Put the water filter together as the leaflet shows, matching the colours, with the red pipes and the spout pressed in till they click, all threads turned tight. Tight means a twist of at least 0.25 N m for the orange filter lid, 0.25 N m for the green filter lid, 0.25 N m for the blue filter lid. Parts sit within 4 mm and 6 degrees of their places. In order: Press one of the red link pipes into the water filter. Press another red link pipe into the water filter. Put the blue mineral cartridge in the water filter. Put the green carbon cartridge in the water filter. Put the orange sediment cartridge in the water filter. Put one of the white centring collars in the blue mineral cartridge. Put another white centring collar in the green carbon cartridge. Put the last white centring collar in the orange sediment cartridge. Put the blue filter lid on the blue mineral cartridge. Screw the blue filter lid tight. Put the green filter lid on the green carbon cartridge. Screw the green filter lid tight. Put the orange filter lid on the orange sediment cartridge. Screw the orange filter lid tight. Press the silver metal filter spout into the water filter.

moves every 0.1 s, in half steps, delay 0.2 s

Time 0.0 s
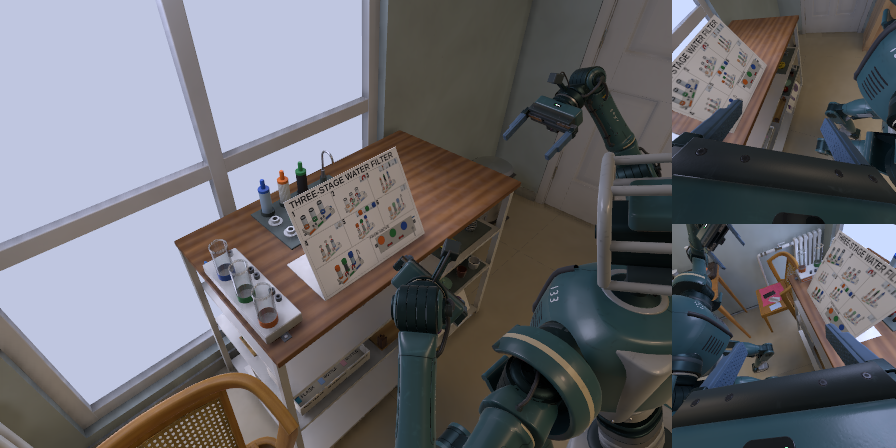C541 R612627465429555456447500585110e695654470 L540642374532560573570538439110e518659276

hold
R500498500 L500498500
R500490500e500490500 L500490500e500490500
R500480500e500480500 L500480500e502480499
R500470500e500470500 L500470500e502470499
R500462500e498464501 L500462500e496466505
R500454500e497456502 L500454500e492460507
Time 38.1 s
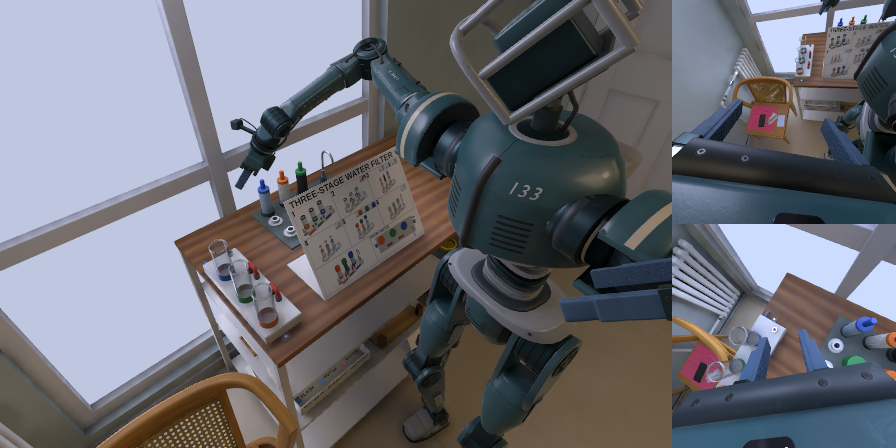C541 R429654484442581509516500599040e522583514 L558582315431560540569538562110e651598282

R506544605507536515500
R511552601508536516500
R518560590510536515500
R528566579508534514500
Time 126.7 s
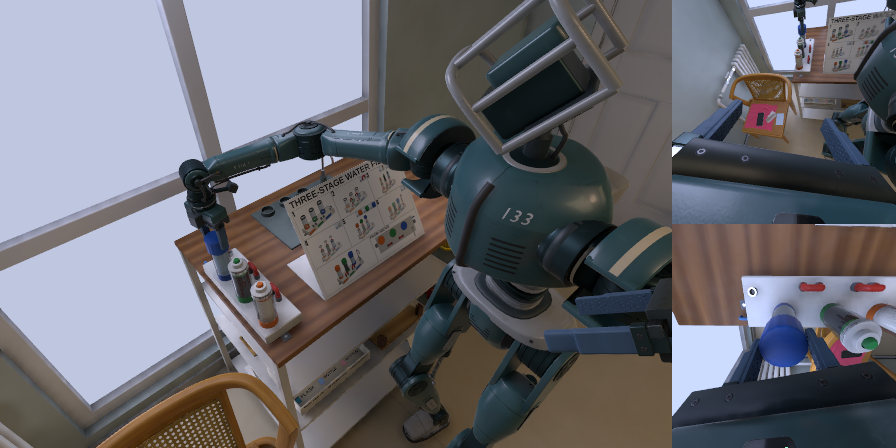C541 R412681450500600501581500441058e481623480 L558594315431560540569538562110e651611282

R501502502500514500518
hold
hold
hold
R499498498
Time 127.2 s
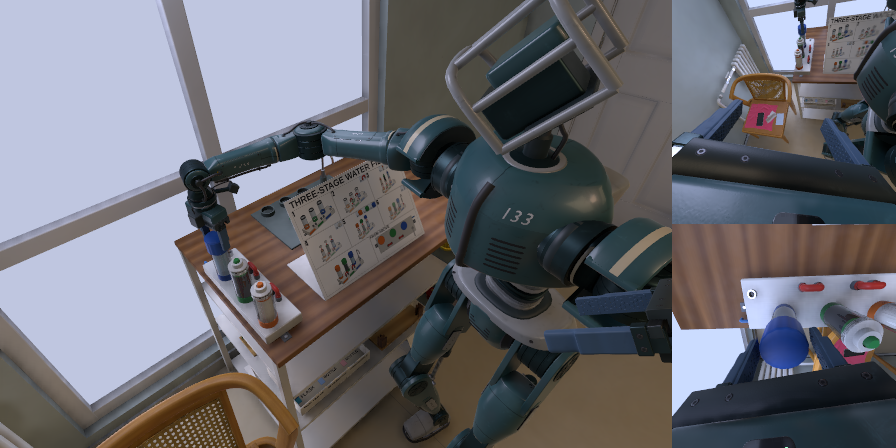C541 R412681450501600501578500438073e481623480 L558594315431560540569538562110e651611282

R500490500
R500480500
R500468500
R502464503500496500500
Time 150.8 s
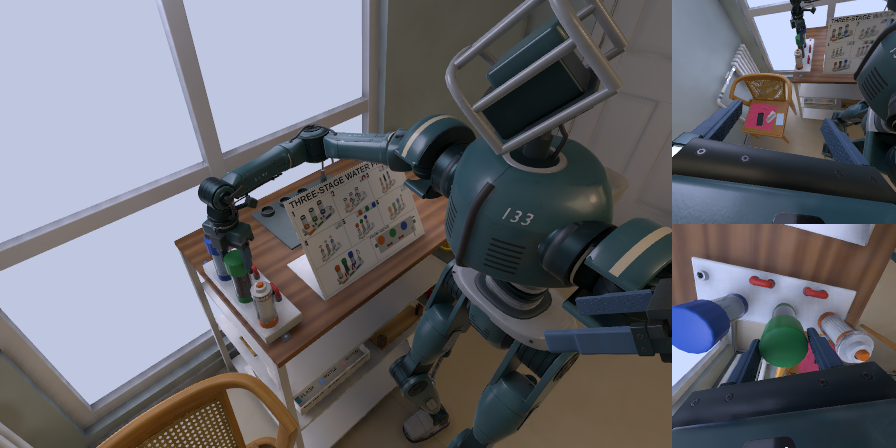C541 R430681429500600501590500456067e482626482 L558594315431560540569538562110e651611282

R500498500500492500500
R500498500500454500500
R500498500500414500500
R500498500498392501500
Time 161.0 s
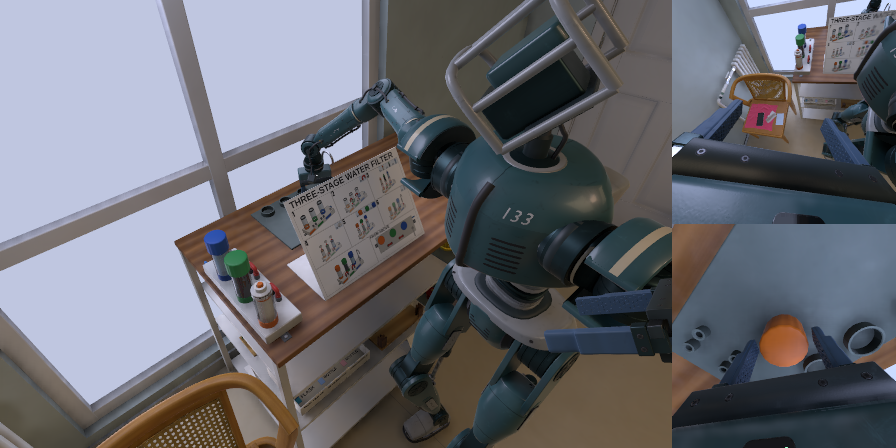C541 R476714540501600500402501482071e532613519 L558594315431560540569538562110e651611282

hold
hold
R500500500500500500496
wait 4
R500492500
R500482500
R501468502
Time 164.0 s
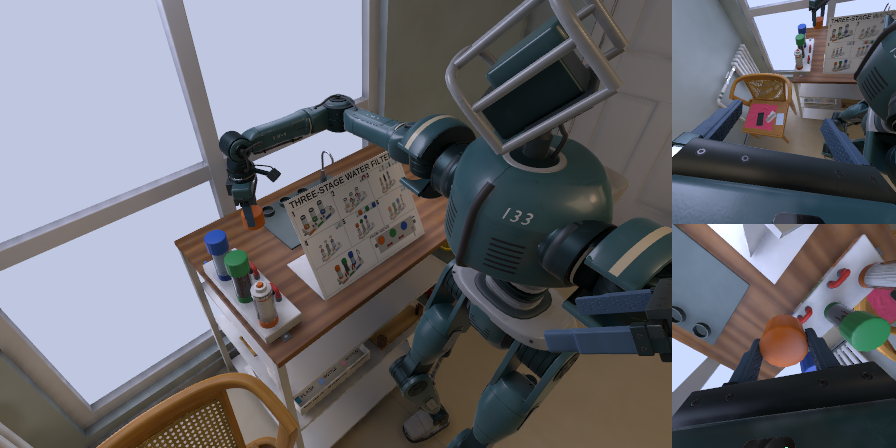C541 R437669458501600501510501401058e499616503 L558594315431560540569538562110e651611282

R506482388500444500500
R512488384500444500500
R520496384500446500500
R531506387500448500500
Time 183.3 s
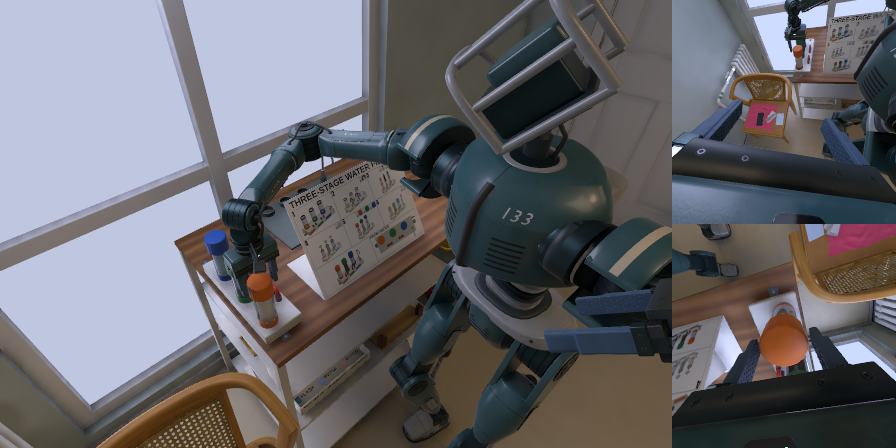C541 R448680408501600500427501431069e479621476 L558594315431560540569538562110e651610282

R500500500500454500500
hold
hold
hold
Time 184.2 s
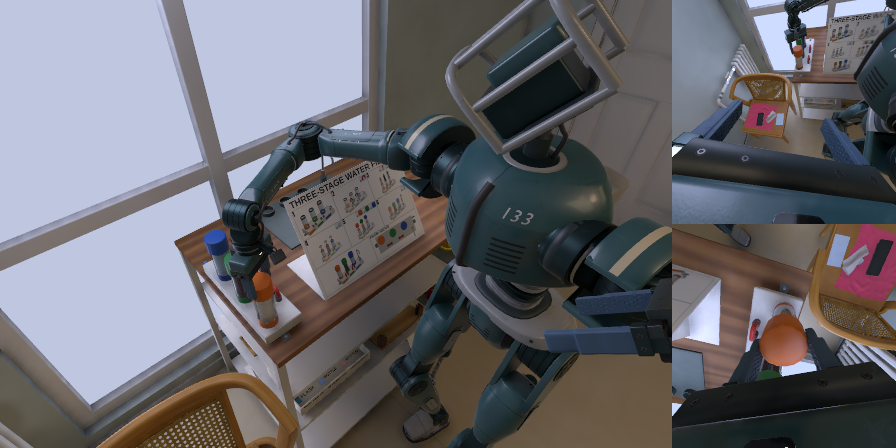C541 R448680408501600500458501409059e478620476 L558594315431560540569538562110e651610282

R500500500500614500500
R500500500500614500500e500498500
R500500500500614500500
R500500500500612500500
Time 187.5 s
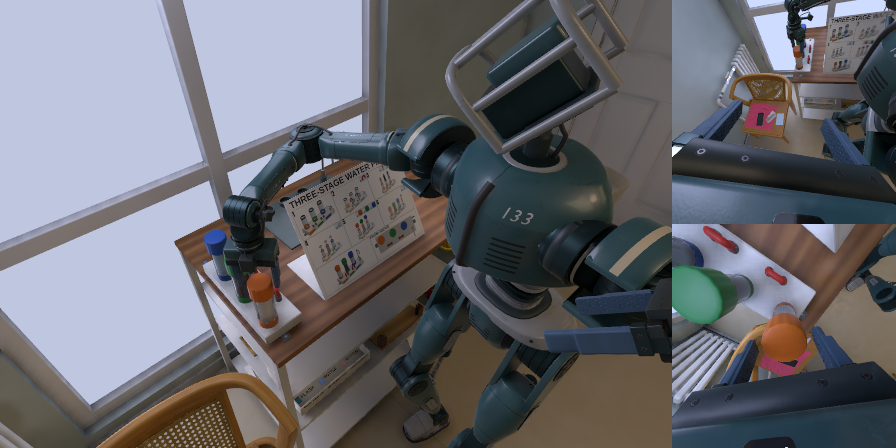C541 R448677408500600500600500490076e479622477 L558594315431560540569538562110e651610282

R537430564500494500500
R542436582502488499464
R542446594502486499500
R543456598502484499500
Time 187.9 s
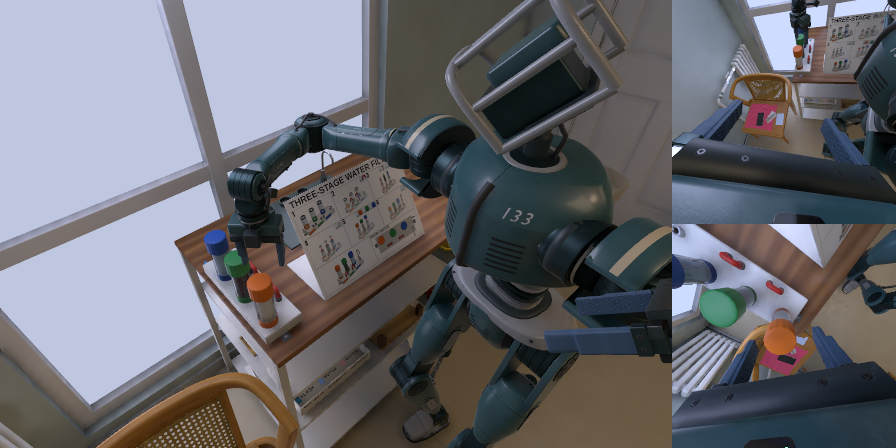C541 R452664415499600500600501492076e483618484 L558594315431560540569538562110e651610282

R540462602500484500500
R537466604500482500500
R536472607502482499500
R534478608502482499500
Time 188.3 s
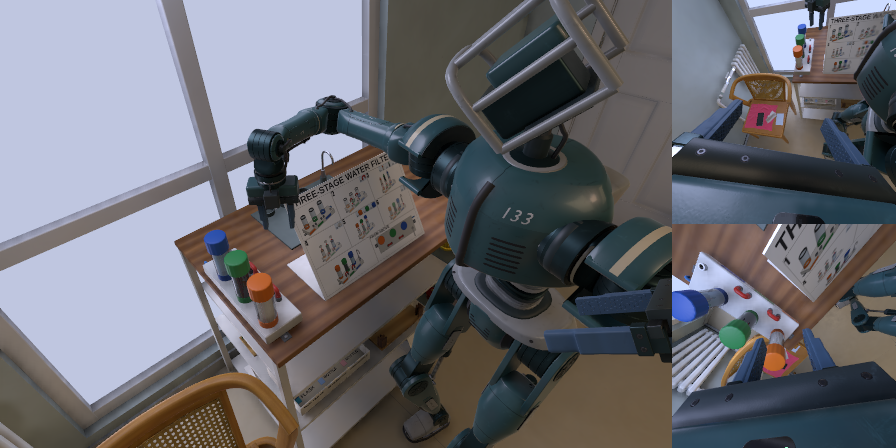C541 R461654435499600500600501503047e496614501 L558594315431560540569538562110e651610282

R533482609500484500500e598496555
R531484610500484500500e596504544
R529488611502482499500
R527494611502482499500
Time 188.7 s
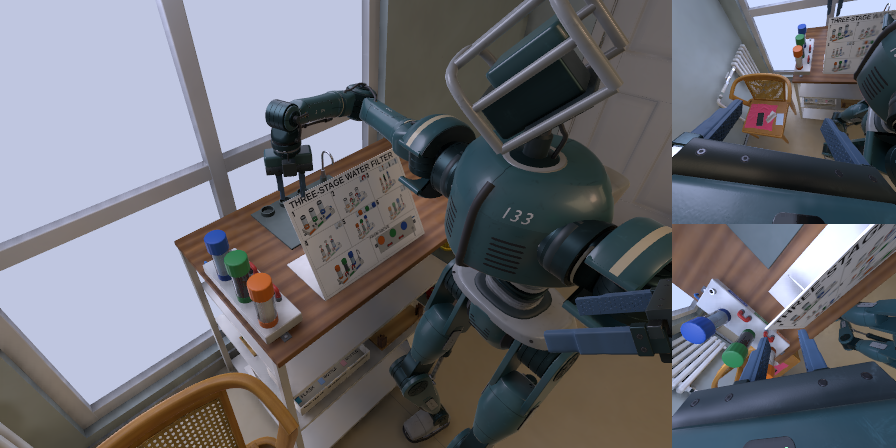C541 R468648458499600501599501515040e516612514 L558594315431560540569538562110e651610282

R526498613502482499500e597478520
R525500612500484500500e593454510
R522500611500484500500e585452504
R520502612500482500500e568474500
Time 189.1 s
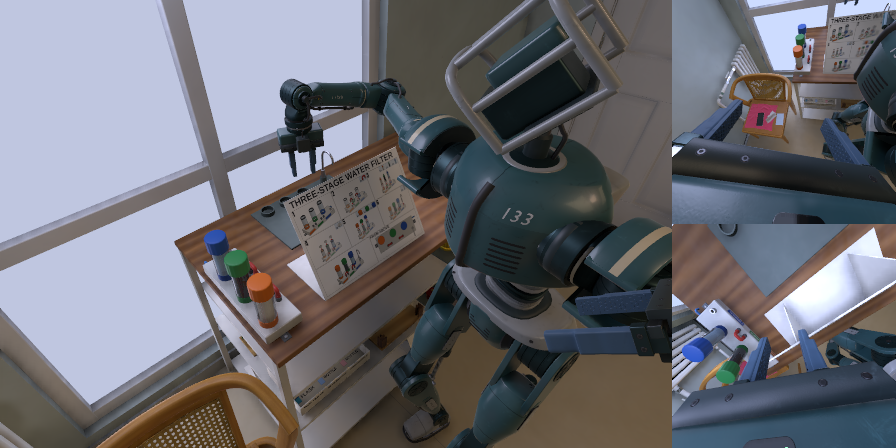C541 R474647482499600501596501528040e537612520 L558594315431560540569538562110e651611282

R519508613502482499500e549498500
R517514614503482501500
R516518613501482502500
R515522611500482500500
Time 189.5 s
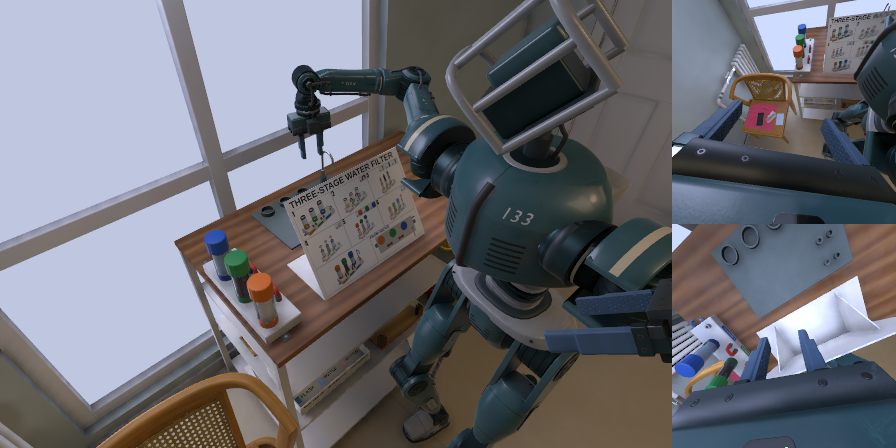C541 R478647506500600500592500539040e552606520 L558594315431560540569538562110e651610282

R512526613502482499500
R509528610503482501500e498508501
R508532611501484502500e489512502
R504538608500484500500e478516502
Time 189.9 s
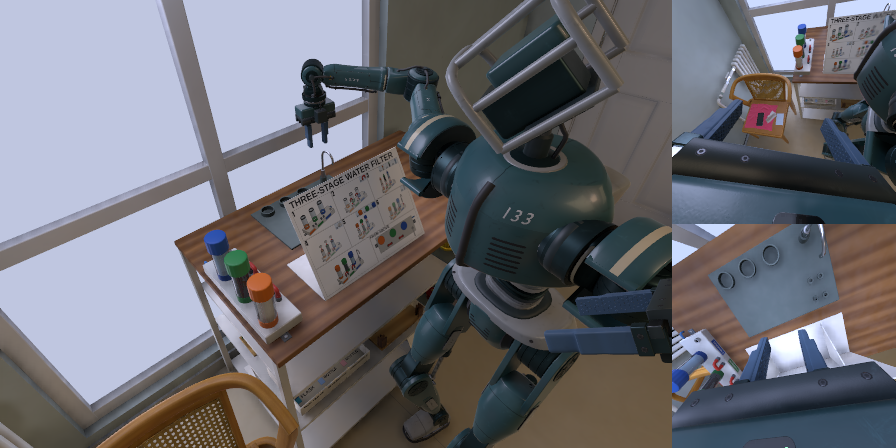C541 R482652530499600500586500551040e556606520 L558594315431560540569538562110e652610282

R502546605502484499500
R497552601503484501500
R494560596501486502500
R490564582500490500500
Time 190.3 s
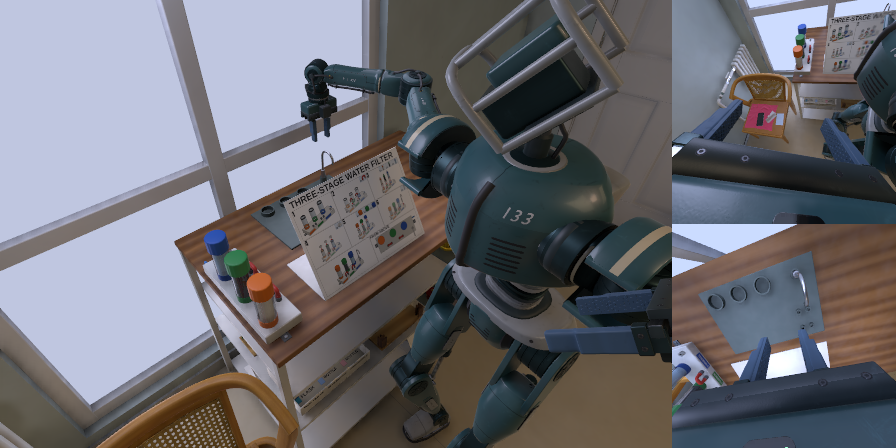C541 R483659553500600500580500560040e552609521 L558594315431560540569538562110e651610282

R488562560
R486550537503498501500
R489530516
hold
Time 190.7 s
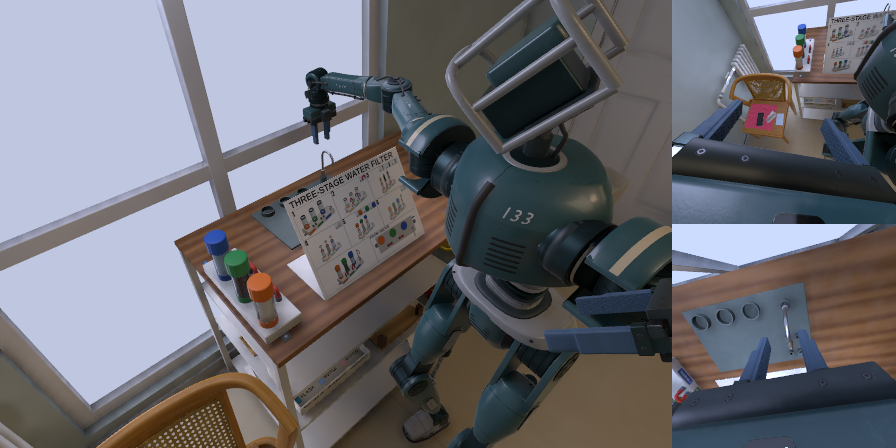C541 R482672570500600500575500566040e539613520 L558594315431560540569538562110e652610282

hold
hold
R502524499500502500500
R503546498500504500500
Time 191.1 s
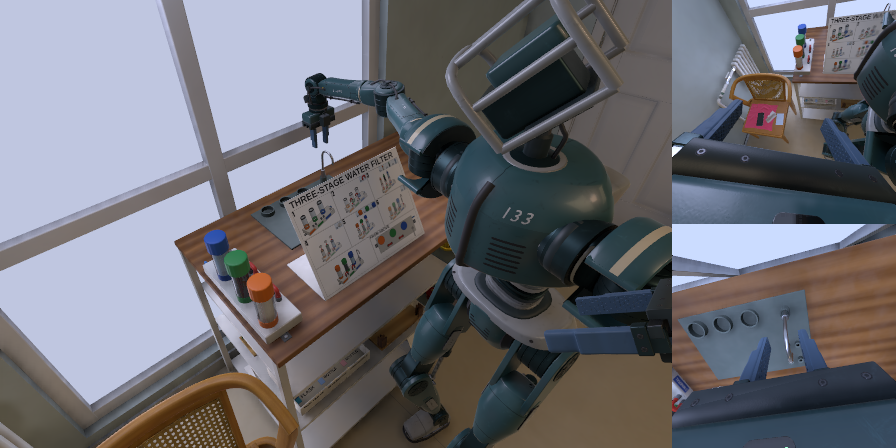C541 R481676572499600501575500566040e536614520 L558594315431560540569538562110e652610282

R502556496
R501556497500502500500e494526499
R500556500
R500554500
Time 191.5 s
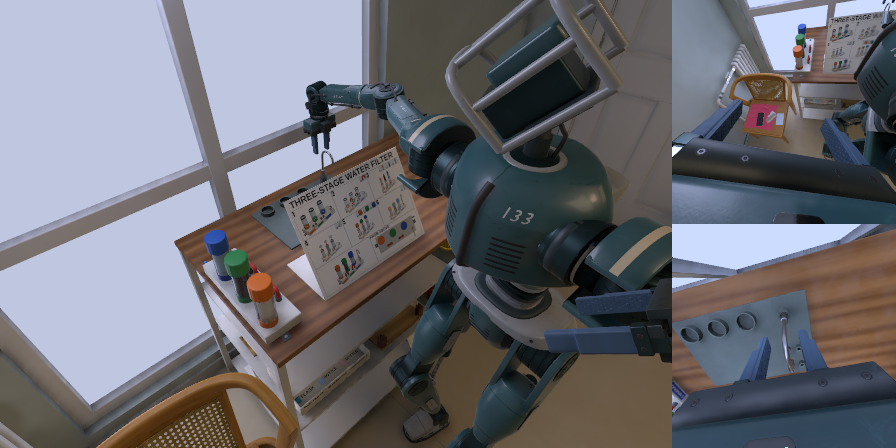C541 R482684572499600501576500565040e536617520 L558594315431560540569538562110e651610282

R500548500
R500540500
R500522500
hold
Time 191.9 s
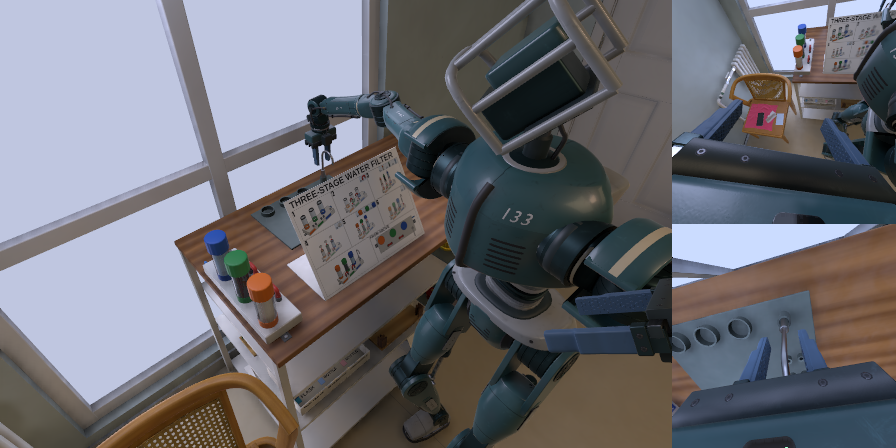C541 R482695572499600501577500564040e533622519 L558594315431560540569538562110e651611281

R500500500
R501500502500500500460
hold
R500500500
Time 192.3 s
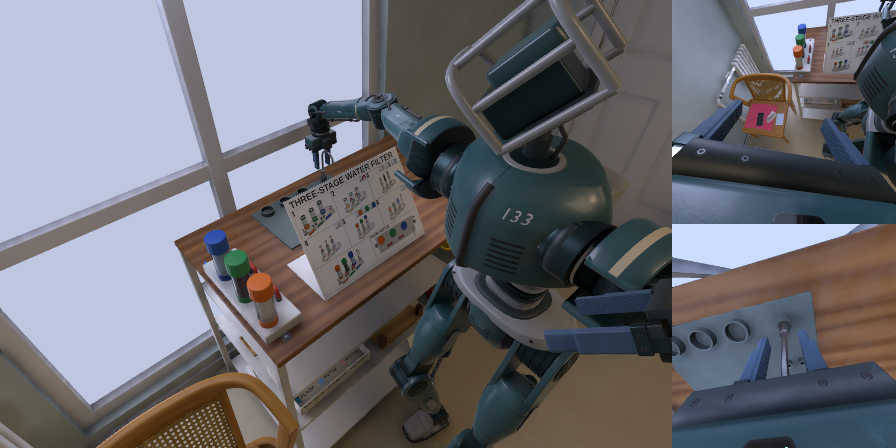C541 R482698572499600501577500564040e532623519 L558594315431560540569538562110e651611282

hold
hold
hold
hold
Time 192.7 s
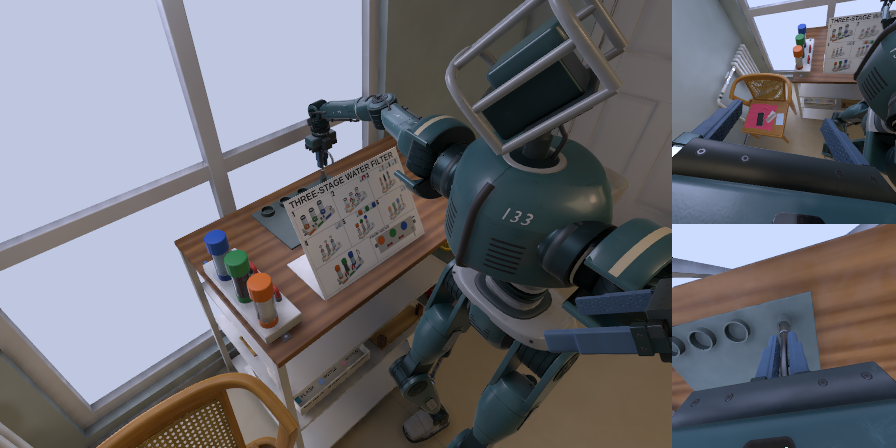C541 R482698572499600501577500564009e532623519 L558594315431560540569538562110e651611282

hold
R500492500
R500484500
R500472500
R500464500
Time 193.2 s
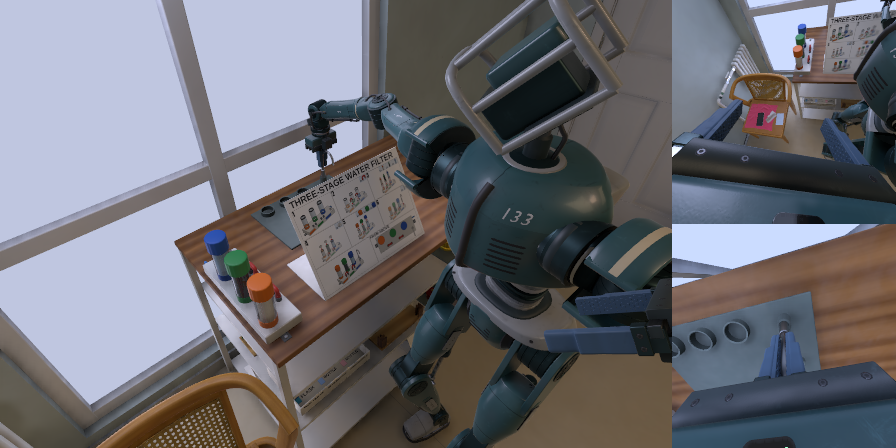C541 R482697572499600501577500564007e532623519 L558594315431560540569538562110e651611281

R500456500
R496452493500498500500
R477460467500490500500
R457472439499480498500e510490501
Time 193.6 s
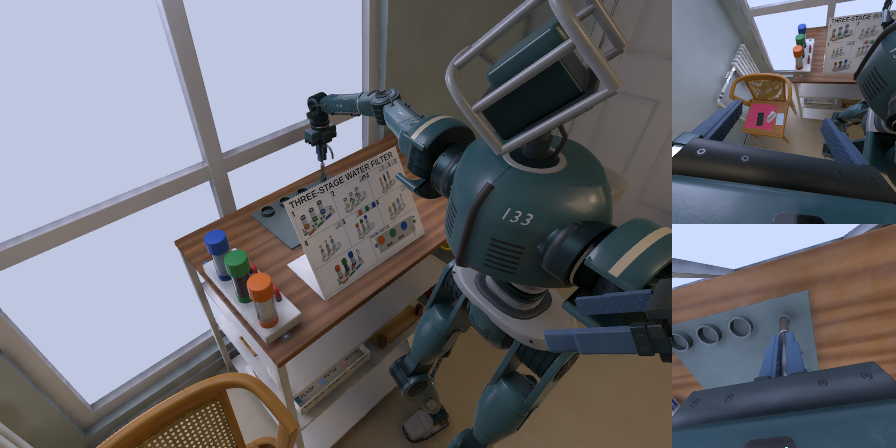C541 R482690572499600501577500564007e534619519 L558594315431560540569538562110e651611282

R443482420499470498500e504496500
R440488415500464500500
R443492416500460500500
R440492415500460500500
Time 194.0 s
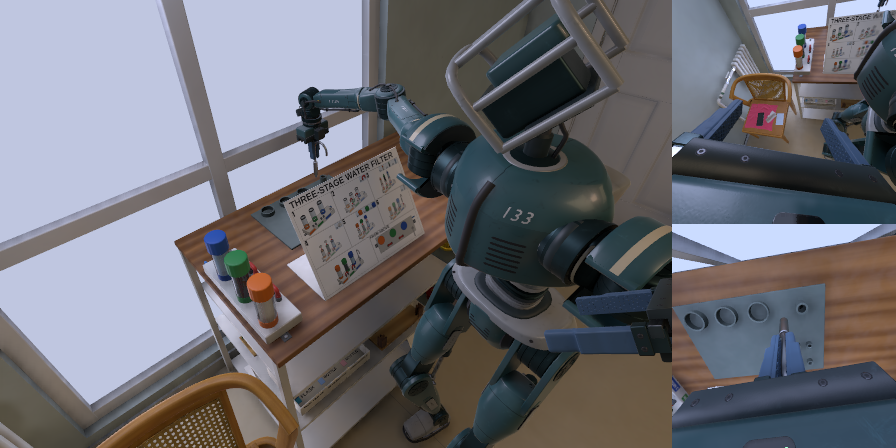C541 R474684561500600501567500574007e537616520 L558594315431560540569538562110e652610282

R441494417500460500500
R442496418500460500500e467504492
R441496417498460501500e461506491
R440498415497460499500e455504488
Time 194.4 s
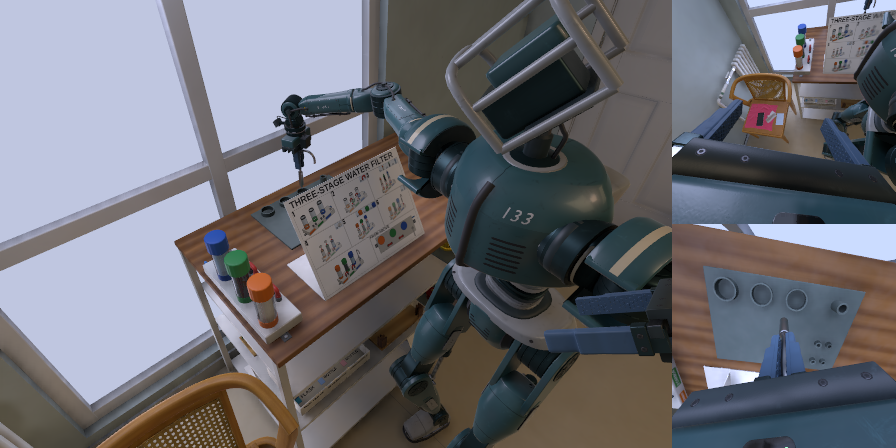C541 R462682543500600501543499590007e533615519 L558594315431560540569538562110e651610282

R443498416499460498500
R441498417500460500500
R441498417500462500500
R441500417500462500500
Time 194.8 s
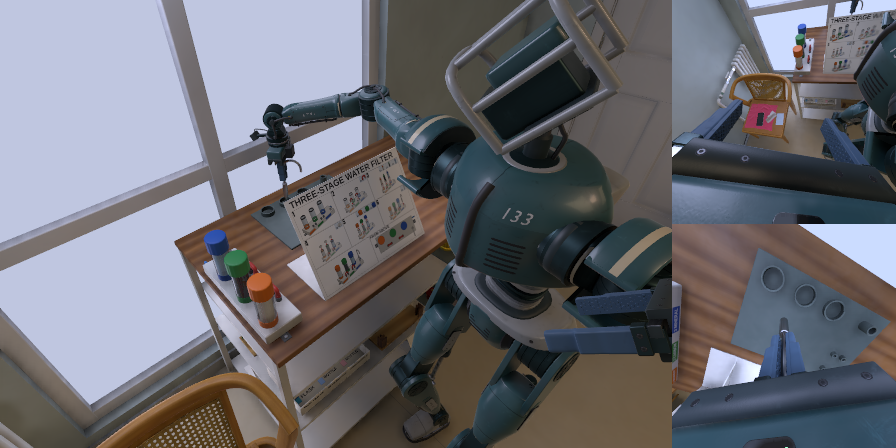C541 R449682526500600500515500599007e524616517 L558594315431560540569538562110e651611282

R440500415500460500500
R441502417500460500500
R441502417500460500500
R441502417500460500500
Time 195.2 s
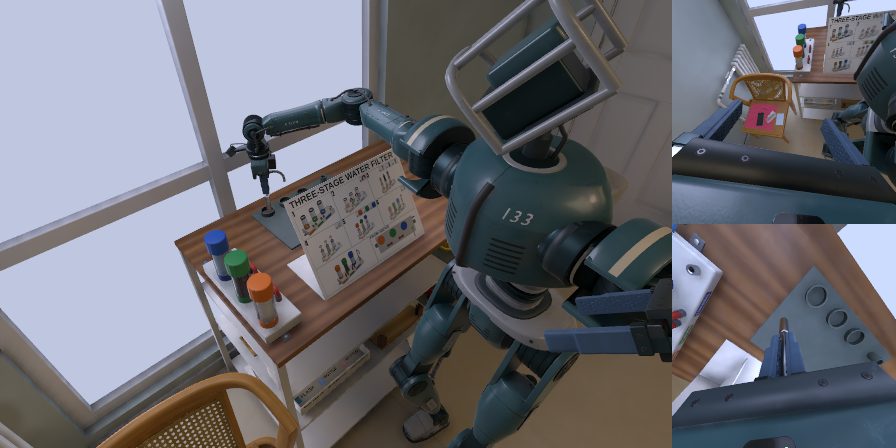C541 R437682508500600501486500599007e511615511 L558594315431560540569538562110e651611282

R441502417500462500500e435498453
R441504417498462501500e435496444
R441504417498460501500
R446508421500462500500
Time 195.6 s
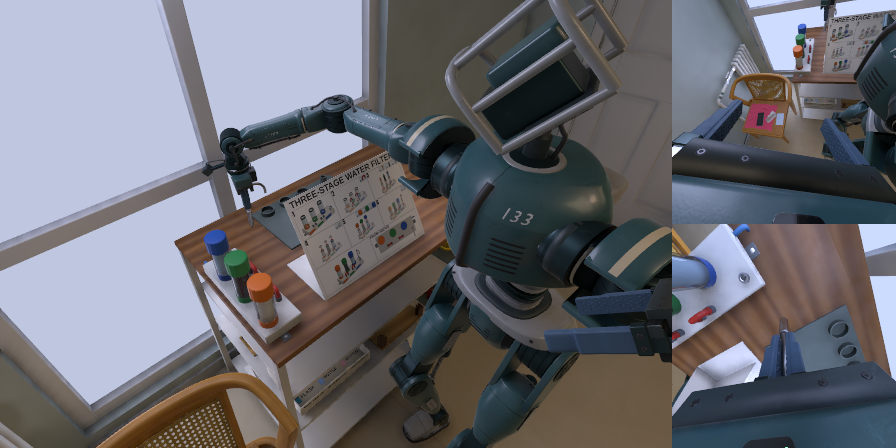C541 R425683490501600501459500591007e498616502 L558594315431560540569538562110e651611282

R454508434500474500500
R465506451500486500500
R482504476
R495500492
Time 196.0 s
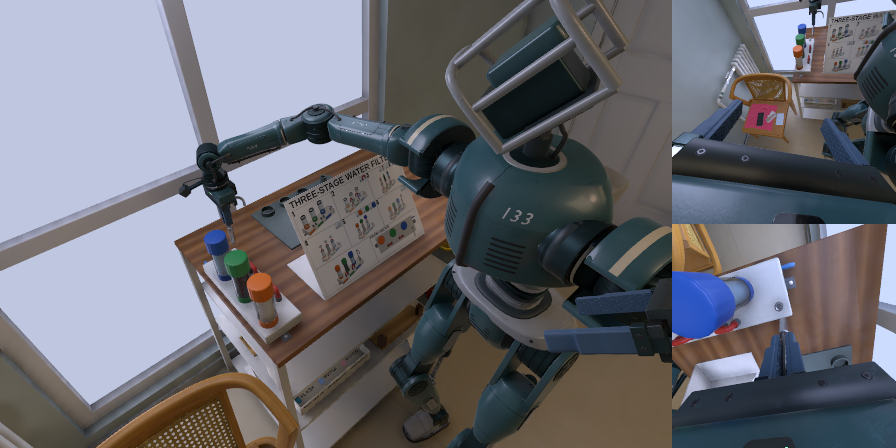C541 R413684474501600500437501578007e486616489 L558594315431560540569538562110e651610282

hold
hold
R498510501
R498518501501500502500
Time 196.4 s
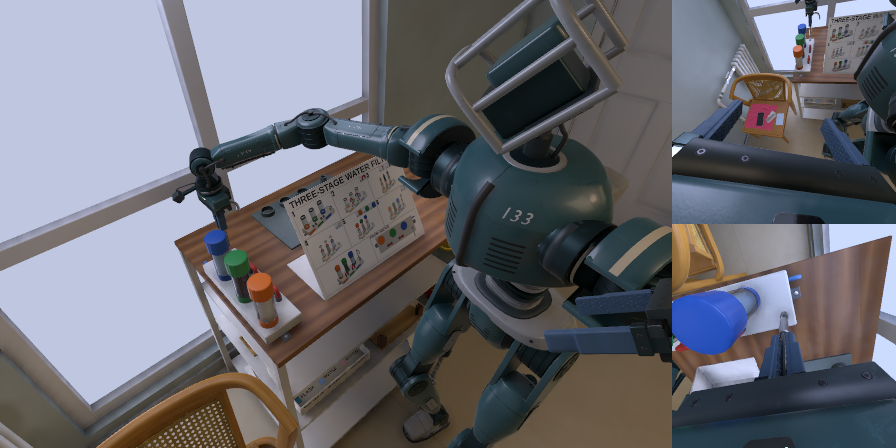C541 R411685470501600500435500576007e483617485 L558594315431560540569538562110e651610282

R498520501
R500514500
R500512500
R500512500
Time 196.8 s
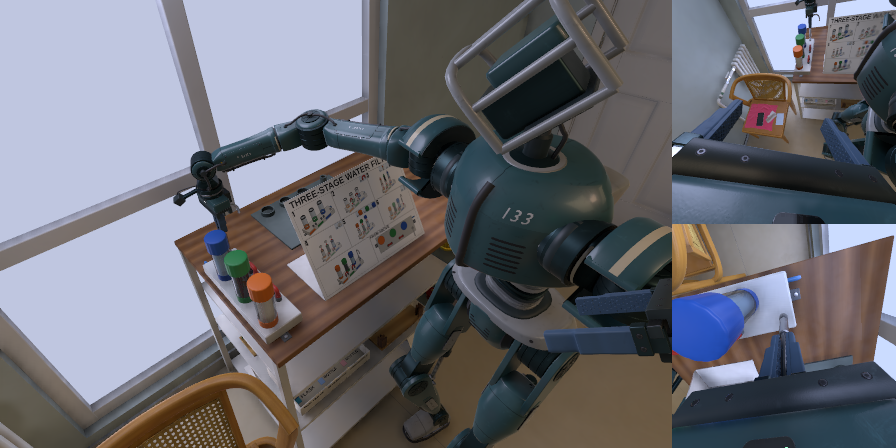C541 R411688471500600501435500576007e483618485 L558594315431560540569538562110e651610282

hold
hold
hold
hold
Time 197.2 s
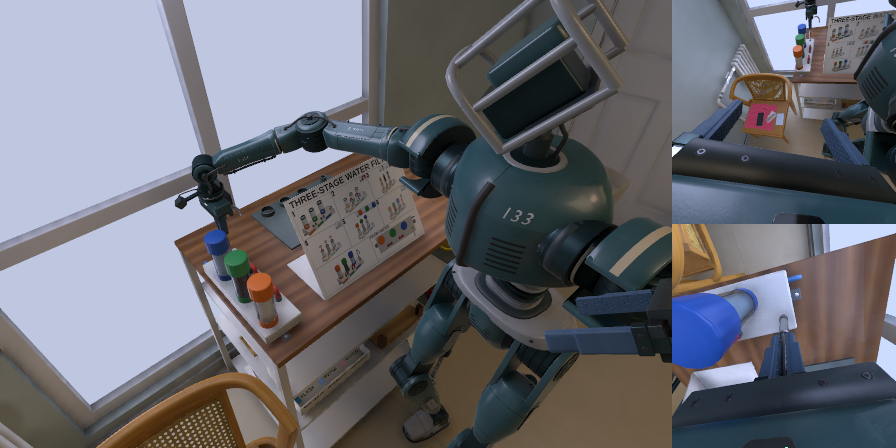C541 R411690471501600501435500576007e483619484 L558594315431560540569538562110e651610282

R500508500
R501518502502500499500
R504522502
R505528504
R505538504
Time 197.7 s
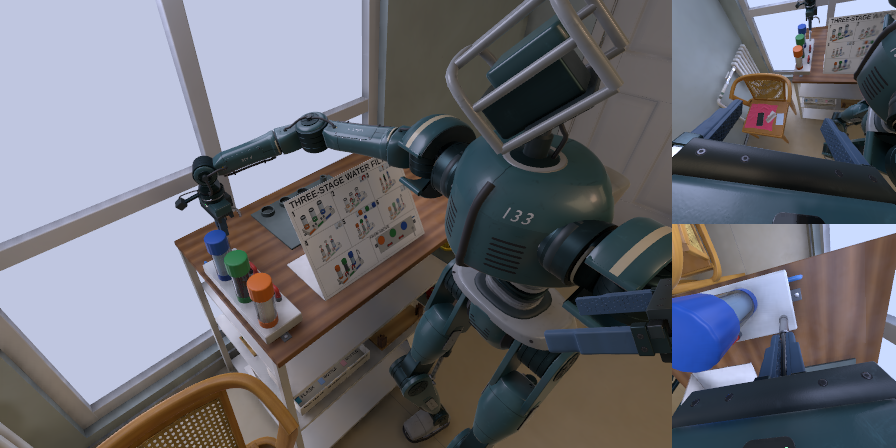C541 R411691471501600501435500576007e483619484 L558594315431560540569538562110e651610282

R510544508502500496500
R510546508
hold
hold
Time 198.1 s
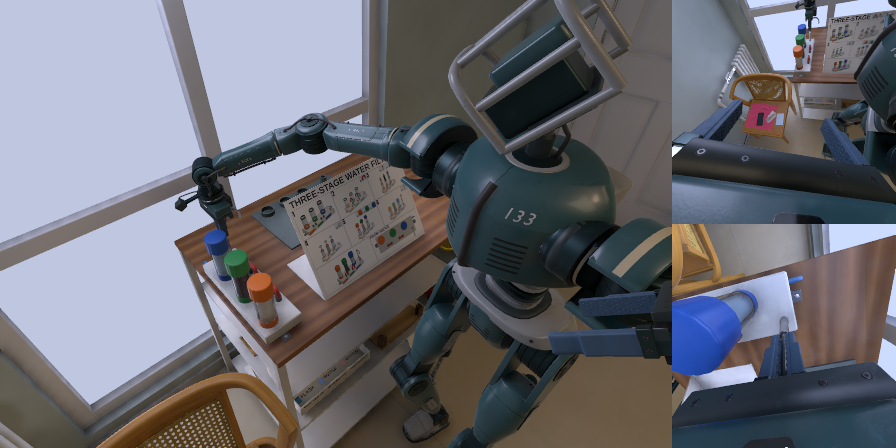C541 R411691470500600501435499576008e482620483 L559594315431560540569538562110e652610282

R507532507
R506520506501500497500
R503510505
R503502505
R502496503500500500500
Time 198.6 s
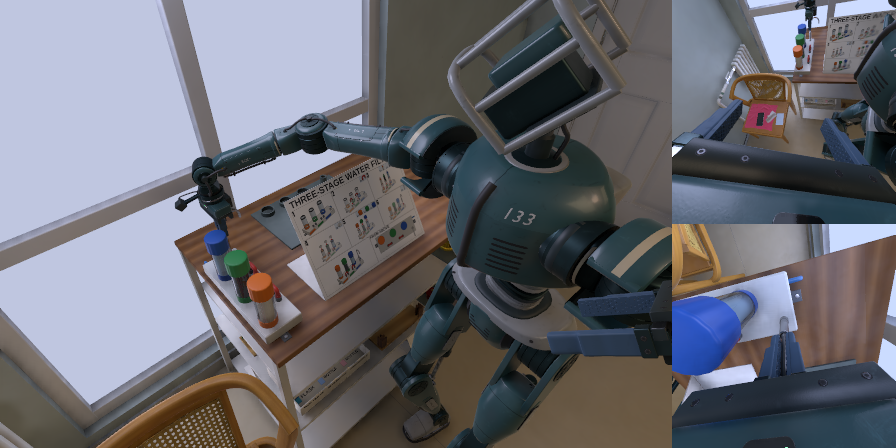C541 R411691470500600501435500576007e482620483 L558594315431560540569538562110e652610282

R500492504
hold
hold
R500492504500500500533
